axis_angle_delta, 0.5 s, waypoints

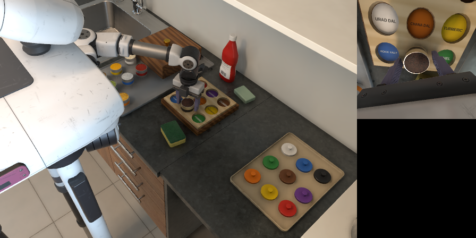R 642 78 55, 0 0 -100, 35 -94 0, 68. Base. Camera 52 -574 951, 43 51 -75, 77 -63 1

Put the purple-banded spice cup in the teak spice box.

position: 1.1 1.1 4.4; rotation: 0.16 -0.05 -0.99 0.4
